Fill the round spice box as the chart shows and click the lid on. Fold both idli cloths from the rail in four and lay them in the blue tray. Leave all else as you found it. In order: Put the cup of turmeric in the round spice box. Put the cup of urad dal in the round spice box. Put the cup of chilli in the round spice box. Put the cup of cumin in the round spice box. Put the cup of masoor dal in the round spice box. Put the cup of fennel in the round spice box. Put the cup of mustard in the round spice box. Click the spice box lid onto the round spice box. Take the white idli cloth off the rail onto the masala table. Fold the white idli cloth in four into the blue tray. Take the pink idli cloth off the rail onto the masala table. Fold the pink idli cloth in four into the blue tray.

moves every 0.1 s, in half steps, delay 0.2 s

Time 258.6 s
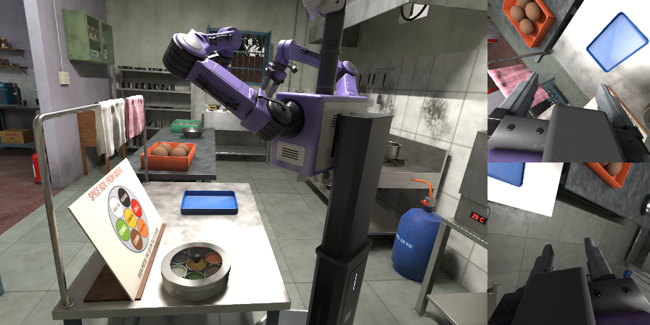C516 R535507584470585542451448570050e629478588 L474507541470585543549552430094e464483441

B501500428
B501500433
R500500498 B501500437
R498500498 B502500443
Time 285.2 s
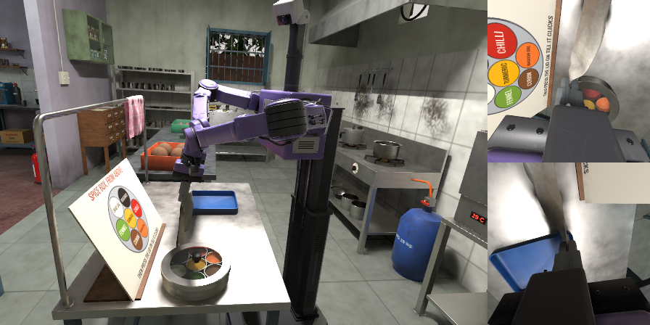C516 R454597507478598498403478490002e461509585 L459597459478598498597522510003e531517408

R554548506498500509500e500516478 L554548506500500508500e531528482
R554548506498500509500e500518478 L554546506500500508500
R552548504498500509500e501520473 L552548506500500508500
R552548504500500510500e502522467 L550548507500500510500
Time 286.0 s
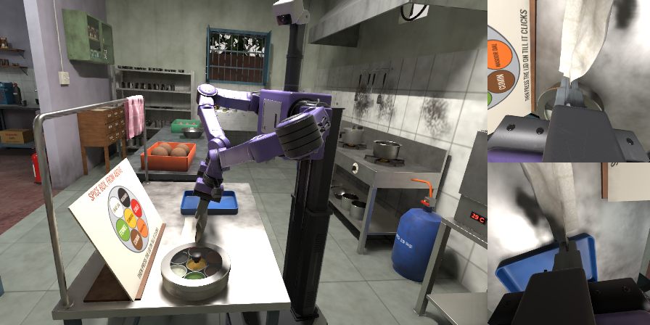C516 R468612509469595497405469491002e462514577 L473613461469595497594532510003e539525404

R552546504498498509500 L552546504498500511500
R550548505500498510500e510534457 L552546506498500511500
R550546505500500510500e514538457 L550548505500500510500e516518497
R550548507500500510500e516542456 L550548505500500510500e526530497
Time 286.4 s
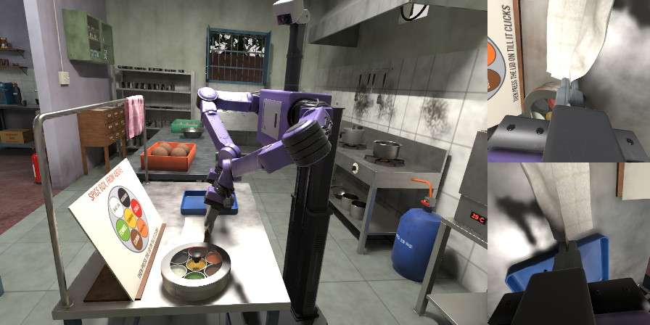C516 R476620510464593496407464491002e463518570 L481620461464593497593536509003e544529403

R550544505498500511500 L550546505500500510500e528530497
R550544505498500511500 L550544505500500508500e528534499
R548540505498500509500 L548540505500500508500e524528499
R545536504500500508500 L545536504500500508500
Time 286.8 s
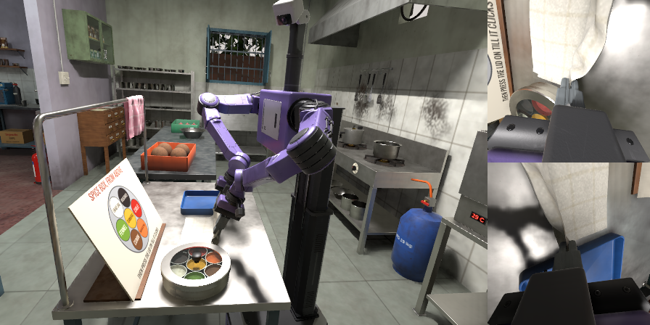C516 R484627510459591496409459491002e465524563 L489628462459591496590542509003e547533402

R542530504499500506500 L542530504
R537526503 L538526505499500506500
R533522504499500504500 L535522503
R531518502 L531518504499502504500
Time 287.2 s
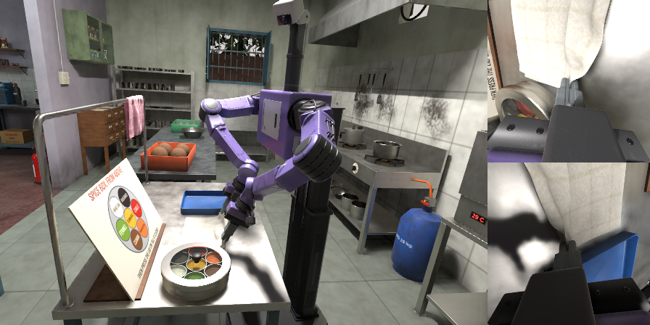C516 R491633511455589495411455491002e469530557 L495633463455589496589545509003e551537402

R527514503e514528487 L527514503
R521512502500500502500e507526497 L521512502
R515508503500500502500e503524504 L515508501
hold
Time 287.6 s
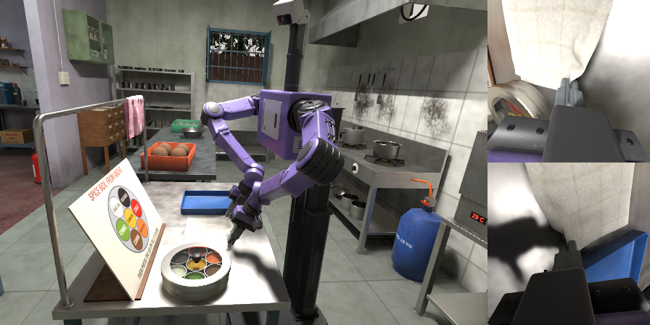C516 R496636511453588495412453491002e472533553 L501636463453588496588547509003e553539402

hold
R500500500
hold
hold
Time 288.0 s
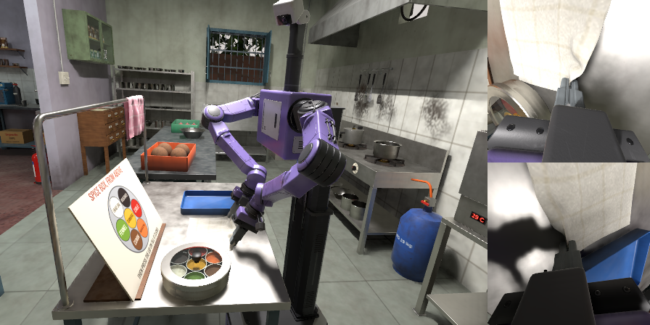C516 R498638512453588495413452491002e472536554 L503638464452588496587548508003e553540402

hold
R496498501500500500510 L496498499500498500510
R492496500500500500518 L491496498500498500518
R490494500 L487494498
R490494500 L490494500
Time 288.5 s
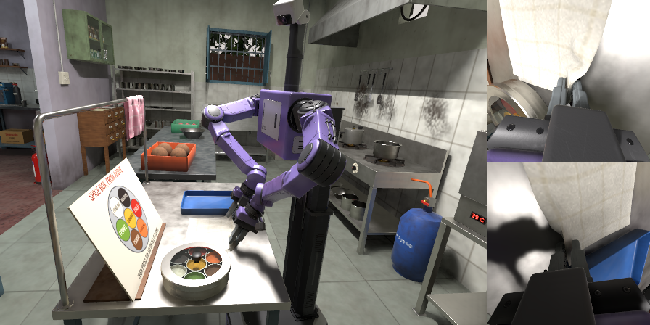C516 R498637512452588495413452491012e472536554 L503638464453588496588548508013e553540402

R500494500501500496500 L500494500500500498500
R513496502501500494500 L513496502499500494500
R527496503502500489500 L527496503500500490500
R537498503502500489500 L538498505502500487500
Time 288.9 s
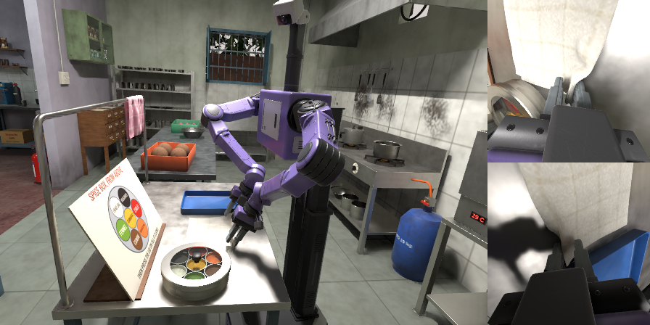C516 R497637512453588495412453491020e471535554 L502637463453588495588547509021e553539402

R537496503502500487500 L538496505502500487500
R535496503502500487500e497506507 L533496504502500487500
R527492503502500487500 L525492503500500488500
R519490503502500487500 L519490503502500487500
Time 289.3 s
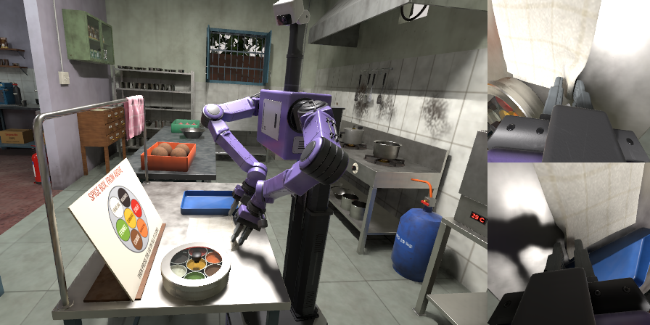C516 R502636512458591496410458491020e471535554 L507636464458591496590542509021e554538402

R513484502500500488500 L513484502502500487500
R508480500500500488500 L510480500502500487500
R508476500501500485500 L508476500501500485500
R508472500501500485500 L508472500501498485500
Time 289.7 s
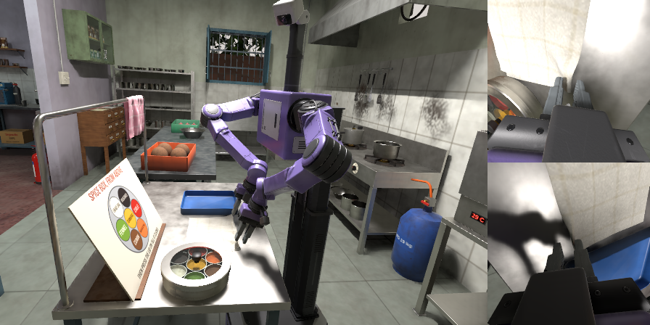C516 R505634512465593496407464490020e470535556 L510634464464593497593536510021e556537401

R506470501502500487500 L506470501500500488500
R506470501502500489500 L504470501500500490500
R502474502500500492500 L504474501500500492500
R502478502501500494500 L502478502501500494500
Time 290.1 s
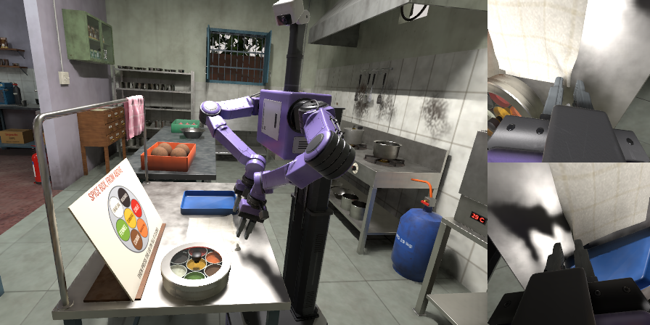C516 R506630513472596497405472490020e468532559 L511630464471596497595529510021e557534401

hold
hold
L500498500500500498500
hold
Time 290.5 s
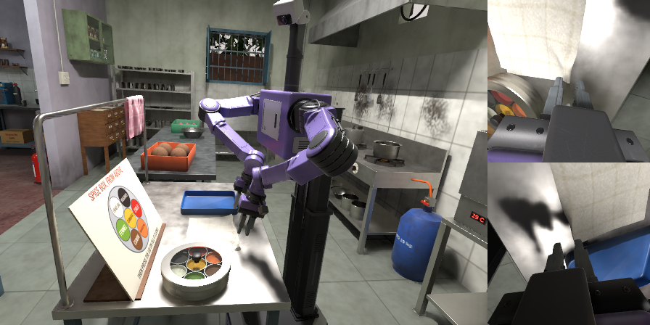C516 R507627513475597497404475490020e467529561 L512627464474597497596526510021e558532400

hold
hold
R493498497500496498500 L500498502500496500500
R485496497500492498500e493502518 L502496502502490500500
R476494492501486496500 L505494503504484497500
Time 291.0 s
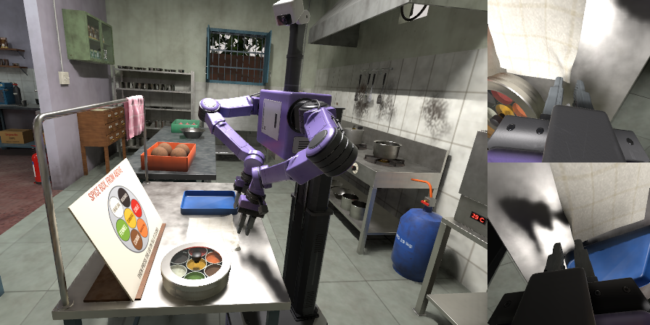C516 R507627513475597497404475490020e467529561 L511627464475597497596525510021e558532400

R468492492501480496500 L505492505504480497500
R461492489501474494500 L505490507503476495500
R455490486501468494500 L506490509505470495500
R450490481500464492500e486492543 L506490511505466495500
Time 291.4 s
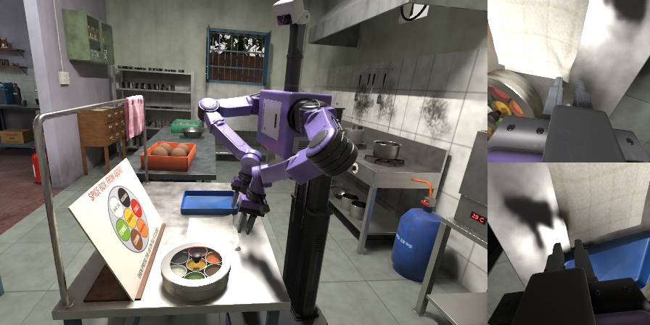C516 R505626512477597497404476486020e465529564 L512626465476597497596524515021e558532400

R445490480500460492504e486492545 L505490513507460495504e490508502
R443490478500458492500e488494543 L505490515507458495500
R443492476500456492500e491496536 L505490515507458495500
R446492474500456492500e492496532 L503492516507458495500
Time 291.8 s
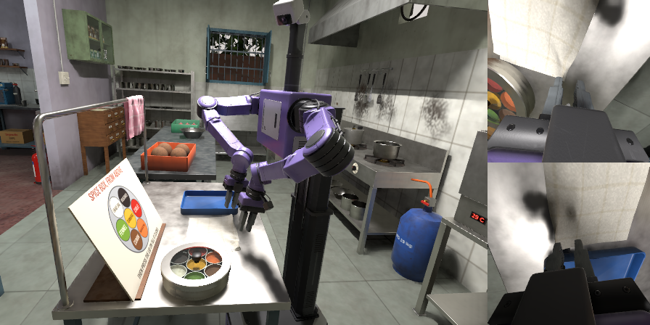C516 R496624509482598493408481467024e463527571 L513624466479598496592521534025e556533401

R448492473500456490505e495498525 L503492516507458495505
R452494474500454490500e496506523 L501494518507456493500
R454496474500454490503 L501496518507456493500
R458498473500454492500 L500498520507456493500
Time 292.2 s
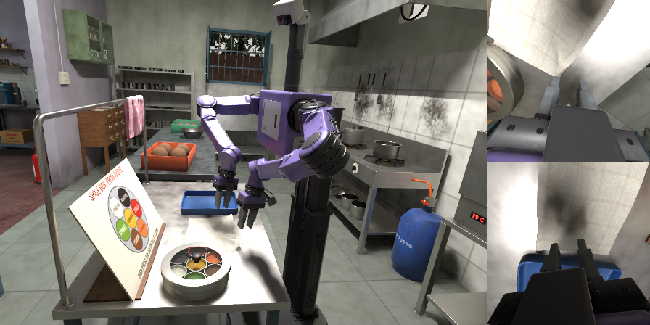C516 R489623506487599490416484448029e462527576 L513623468483598495583517552030e553534401

R462498473500456492500 L500498520507458495505
R464498472503456493500 L498498521507456495500
R466500470505456495505e504518489 L496500521507456497500
R465502468506454497500 L490502522506456497500
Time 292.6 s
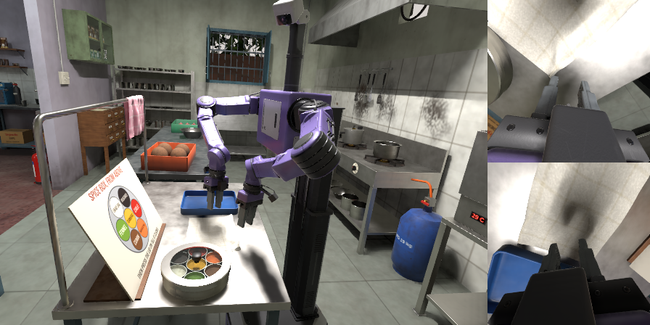C516 R481623501496599489432489427032e461528578 L513623472488599495567512573035e549535402

R465502466506454499500 L484504525506456497505
R465506464506454499500 L477504527506456497500
R466506462506456501505 L475506527506456497503
R470508461506456501500 L471508528506456497500e461518520
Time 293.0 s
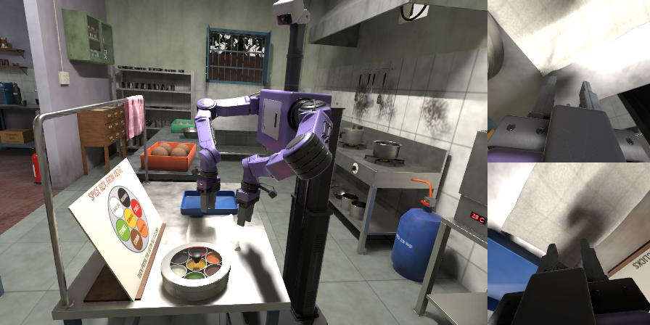C516 R476623496501600491452493413037e462530575 L512623475491599496548508587040e544536404

R472508461506456501500 L469510528506456497500
R474510462504456499500 L468512526506456497500
R479512463504458499504 L468512526506458497504
R486514468504460499500e520526466 L472512526506460497500
